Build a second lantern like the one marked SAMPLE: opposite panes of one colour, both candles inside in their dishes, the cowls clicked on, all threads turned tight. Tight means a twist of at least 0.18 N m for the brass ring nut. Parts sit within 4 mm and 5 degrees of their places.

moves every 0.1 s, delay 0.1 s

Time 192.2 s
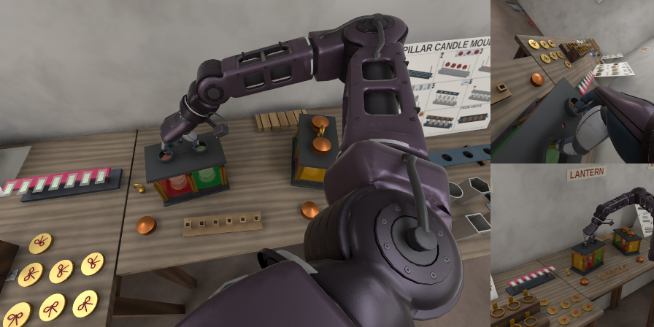C556 R460603332496599510404499472031t511509604i512567605m506538553r491535547l482536542e548545335 E460555

R500504498
R500505498
R500505498t503526495r500501500
R500505499
R500505499
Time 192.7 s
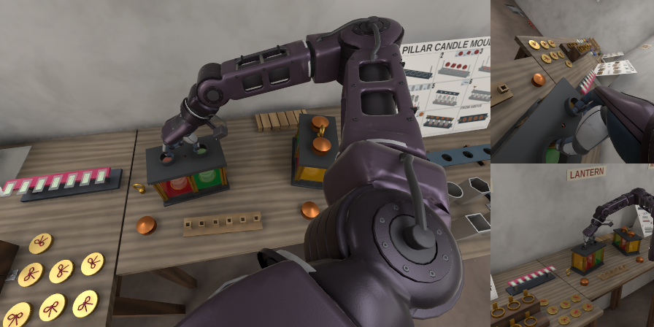C556 R460606332497600508404499473031t512509604i512567605m506538553r491536547l482536542e547545336 E460555

R500505499
R500507499
R499499500
hold
hold
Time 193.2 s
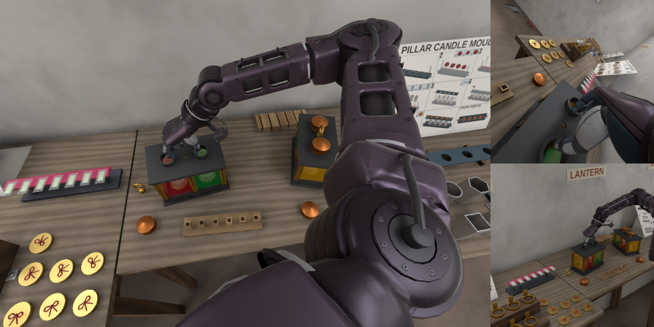C555 R460606332497600508404499472031t512509604i512567605m506538553r491536547l482536542e547546336 E460555

hold
R500499498
hold
R500497498
R500491498
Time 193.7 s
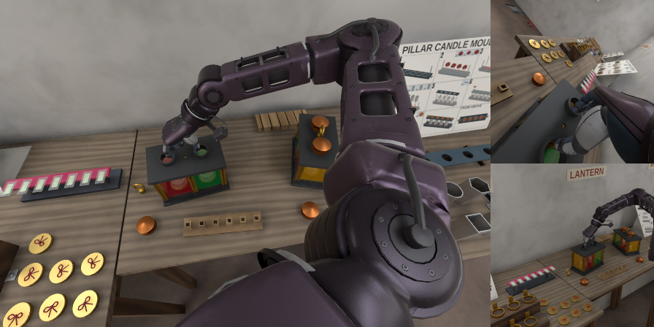C556 R460606332497600508404499472031t513509605i512567605m506538553r491536547l482536542e547546336 E460555

R500486498
R500488499
hold
hold
hold
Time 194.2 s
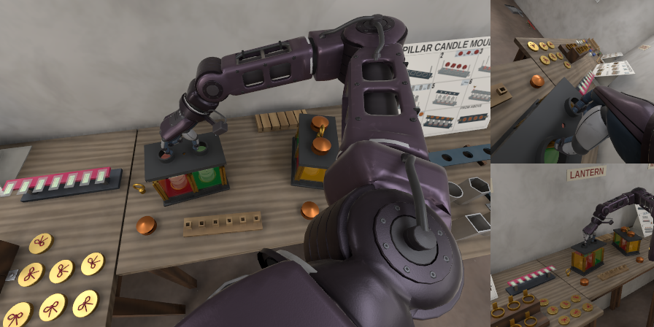C556 R460603332497600508404499472031t513509605i512567605m506538553r491536547l482536542e548545335 E460555

hold
hold
R499498499500498499500
R498500499
R499502499500498499500
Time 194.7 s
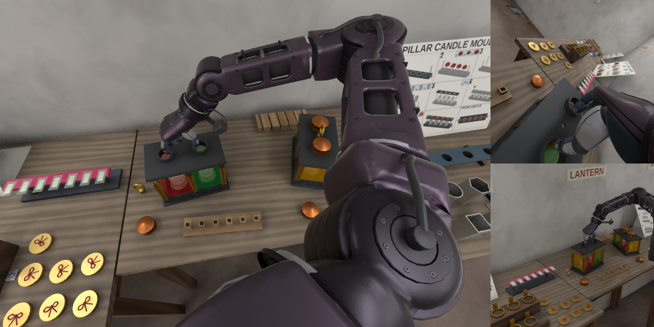C556 R460603332497600508404500471031t513509605i512567605m506538553r491536547l482536542e548545335 E460555

R500505499
R500505499t500526495
R500505499
R500505499
R500505499
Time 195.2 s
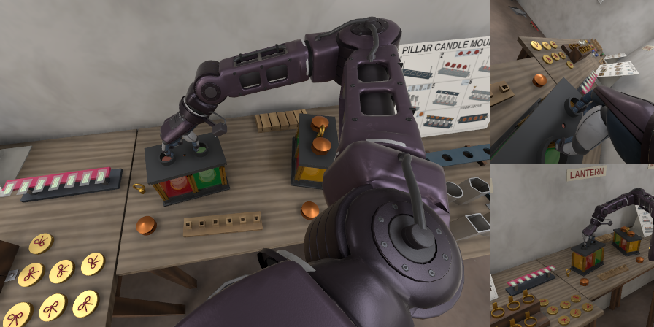C556 R460605332498600507405500470031t511509604i512567605m506538553r491536547l482536542e547546336 E460555

R499505499
R499505499
R500505498
R500505498
R500505498t503525495
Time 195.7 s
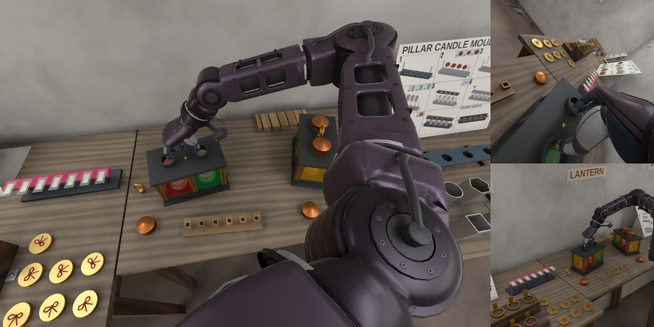C556 R460609332498600508405500470031t511509604i512567605m506538553r491536547l482536542e546547336 E460555

R500505499
R500503499
hold
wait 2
Rt501515498i502486498
Rt500501500i500499500
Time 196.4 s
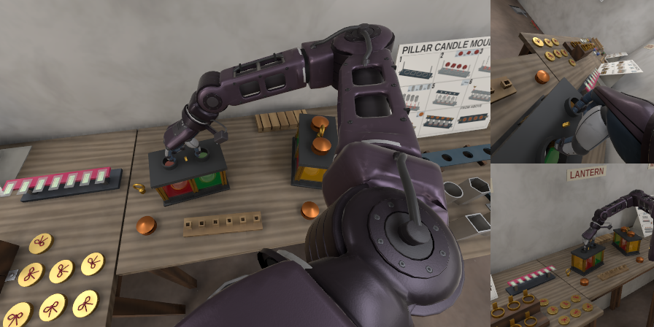C556 R460611332498600508405500470031t512509604i512567605m506538553r491536547l482536542e546548336 E460555

R499497498t500498500i500502500
R500495498t500496500i500504500
R500489498t500492500i500508500m500499502r500500501l500500501
R500484499t500491500i500510500m500499505r500498503l500499503
R499487499t500495500i500507500m500499506r500498505l501498505
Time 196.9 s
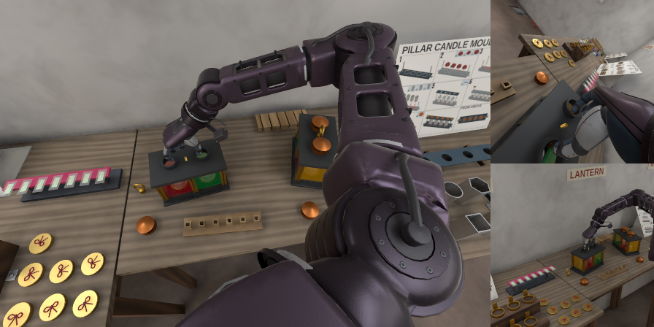C556 R460608332498600508405500470041t512502604i512574605m506537554r491536547l481535543e546547336 E460555

Rm500499506r500499503l500499503
Rt500501500m499500504r500500502l501499504
Rt500501500m499500503r500500502l501499503
hold
R497496499500504500500t500512500i500488500r500499503
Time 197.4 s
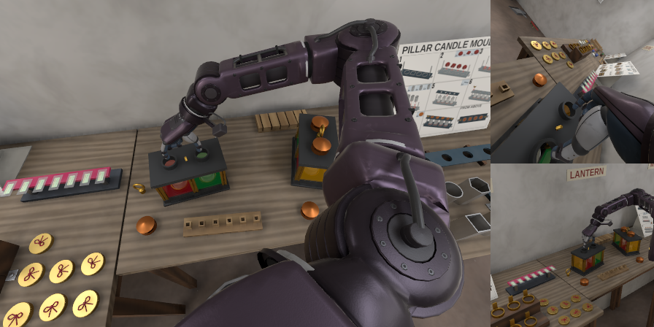C556 R460606332498600508405500470046t512499604i512579605m505536561r491534553l482533549e547546336 E460555

R491489498499511500500l500500501e494491501
R485481496499519500500t500511500i500488500r500500502e490484501
R480477494499524500500t500509500i500490500e484483502
R477475494499528500500t500509500i500495500
R475475494499530501500i500495500
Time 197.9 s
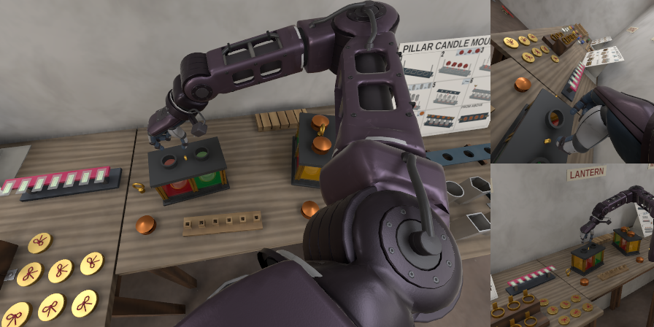C556 R454598331500600507400500496024t512513605i512563605m505536562r492534555l482533550e543541336 E460555

R475478494499530501500t501503499i501493499
R475480494499530502500t500502500i500497500
R475488494498530502500t501507499i501492499r500500499l500500499
R475499494498530501500t500499500i500501500r501500500l501500500
R474514494499530501500t500499500r500500501l501500500
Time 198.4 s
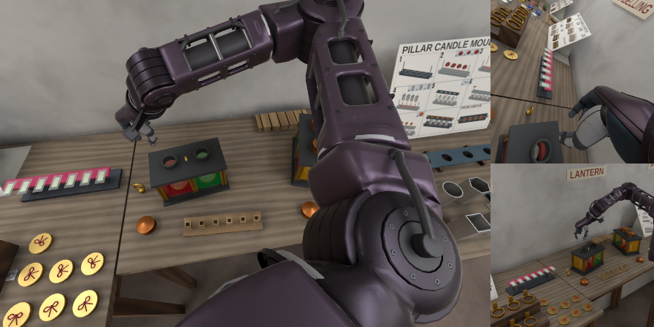C556 R442589329500600504411499546012t513521604i513557605m505536562r492534555l482533550e528536338 E460555

R475529494499530501500r500500501l500500501e452505496
R476541494499529501500e447502491
R477548494499529501500e444501486
R477552494499528501500e442505481
R479554495499527501500e446516479
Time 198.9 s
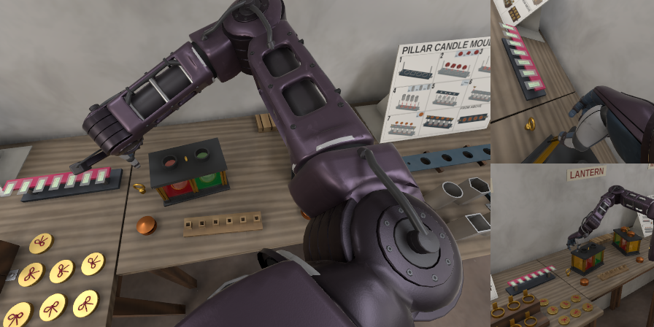C556 R430607327501600501444499583016t513519604i513559605m505536562r492534556l482533551e503538334 E460555

R482550496499524501500e456526481
R486541496499520500500
R491528497500513500500
R496513498
R499503498
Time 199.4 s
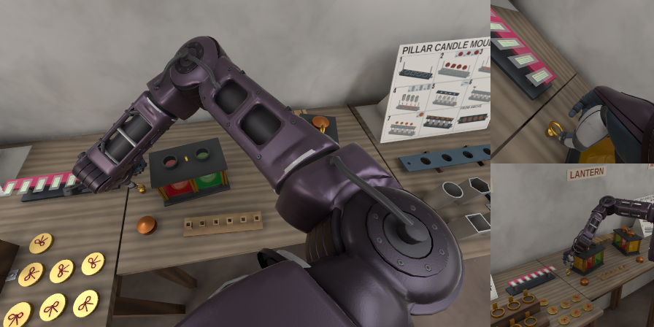C556 R423627326501600500474500597016t513519604i513559605m505536562r492534556l482533551e484549326 E460555

R500500498500500501500
hold
R500499499
R500499499
hold
R500502499t500505500i500497500
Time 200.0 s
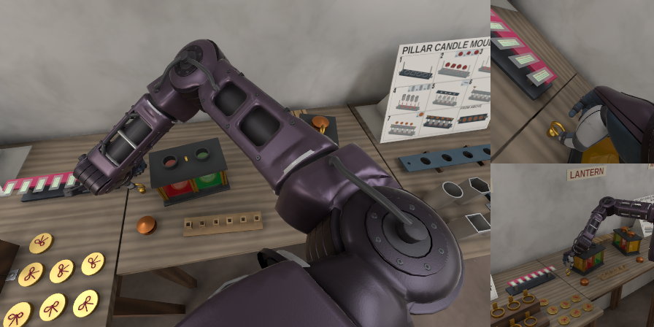C556 R422627325500600500475500597016t513519604i513559605m505536562r492534556l482533551e483550326 E460555

R500506499
R500509499500500499500i500497500
R500509499t500504500i500497500
R500506499i500497500
R500503499t500503500i500496500
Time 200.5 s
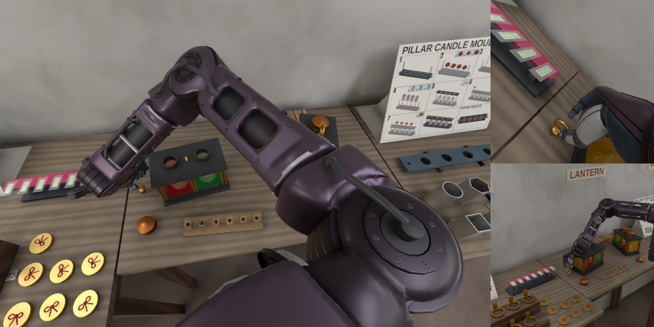C556 R422631325501600500475501597009t513525604i513556605m505536562r492534556l482533551e483552325 E460555

R500501499t500503500i500496500
Rt500503500i500496500
Rt500503500i500496500
Rt500504500i500496500
Ri500496500
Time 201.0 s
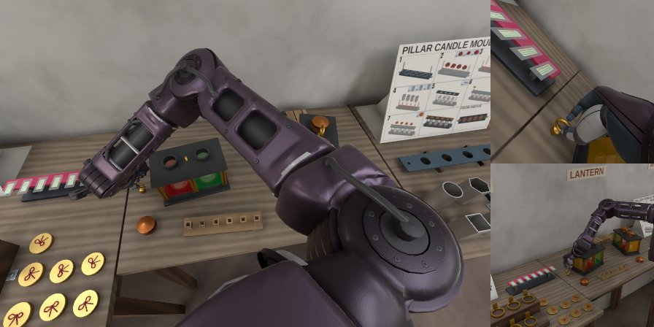C556 R422631326500600500474501597002t513529604i513550605m505536562r492534556l482533551e483553325 E460555

Rt499504500i500496500
Rt499504500i500495500
Rt500501499i500498499l500500499
R500496499t501506498i501494498m500500499r500500498l500500498
R500491499t502507497i501494497m501500497
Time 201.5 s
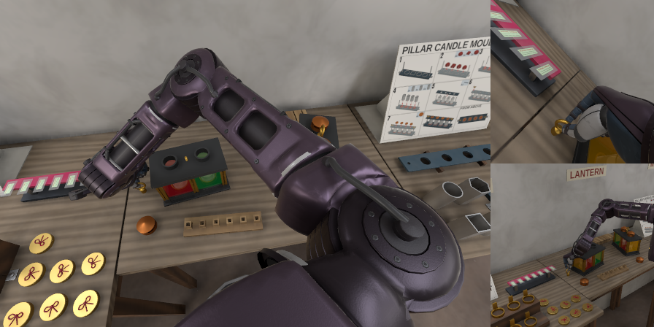C555 R422631326500600500475501597000t512531605i513547606m505536562r492534556l482533550e483553325 E460555

R501480499t502508498i501493498r500500497l501500498
R503467499501498500500m500500497l501500498
R506456500501497500500m500500497r500500498e509462504
R509450500500497500500r500500498l500500498e509445499
R512448501500497500500m500500497r500500498l500500498e513441497
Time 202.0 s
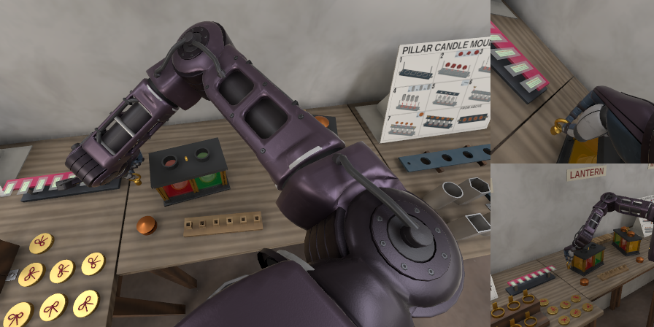C556 R424618326500600500472500596000t513532604i514546606m505536558r492534552l483533547e485544327 E460555

R517449502500496500500e522451500
R523454504500492499500r500500498l500501498e535462506
R530461505499485499500m500501498e548471511
R538472507499479499500e560485516
R545484508500475500500
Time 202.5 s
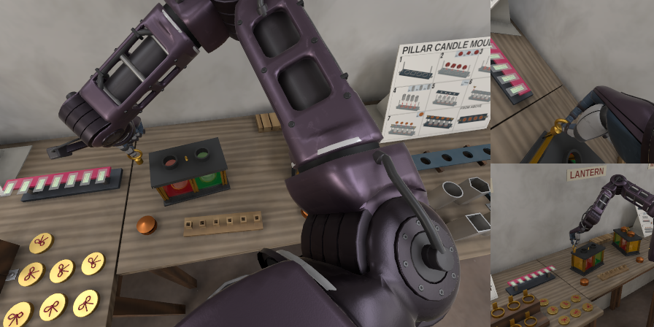C555 R435595328500600500457500591000t513532604i514546606m505537555r492534550l482534544e499522329 E460555

R547495508500475500500r500501499l500501499e572509516
R546501508500476500500e572518512
R538506506500480500500e561523507
R530511504500486500500e547522503
R520511502500492499500r499501499e530517501
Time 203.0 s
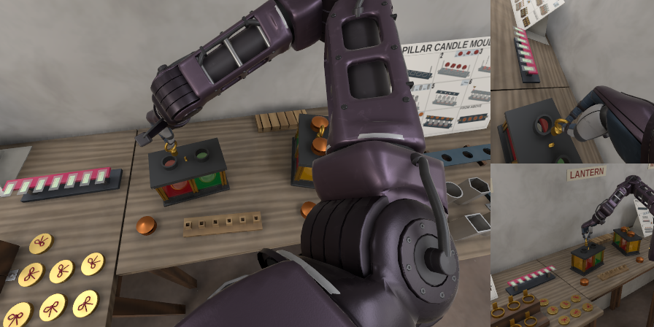C556 R456595332499600500426499568000t513532604i514546606m505538554r492534549l482535544e532526335 E460555

R509506501e514508500
Re504502500
R499500499
hold
hold
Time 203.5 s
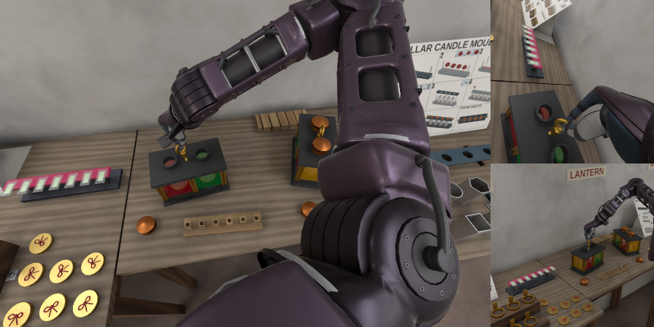C556 R460597333500600500423500564000t513532604i514546606m505538554r491535548l482535543e540530335 E460555

R501499499501500501500
R501499498502500502500
R501501498
R500504499
R500506499
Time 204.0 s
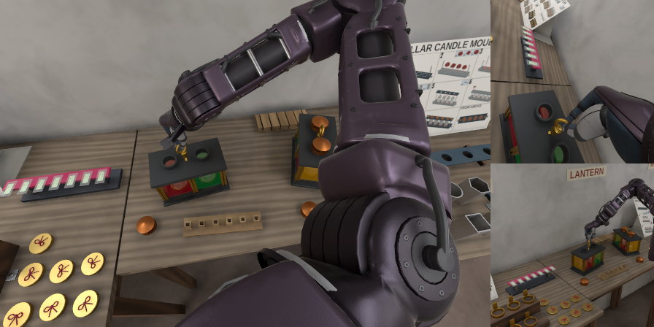C556 R460597333499600502423498564000t513532604i514546606m505538554r491535548l482535543e540531335 E460555

R499506499
R500506499
R500506499
R500506499
R499503499500500501500
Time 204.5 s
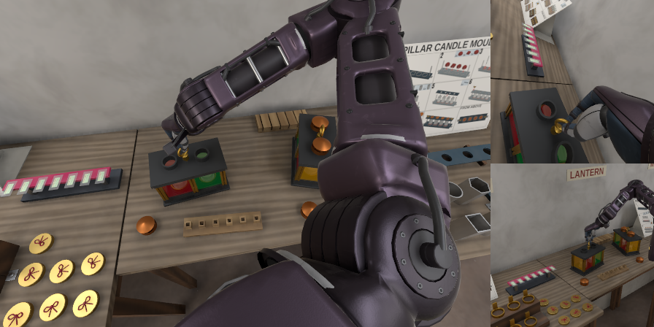C556 R460601333499600502423498564000t513532604i514546606m505538554r491535548l482535543e540533336 E460555

R499501499
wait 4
R499500499
hold
hold
Rt501504499i501496499
R499499499t500501500i500499500
R499498499t500498500i500502500e502504500
R499497499t500496500i499504500e502505500
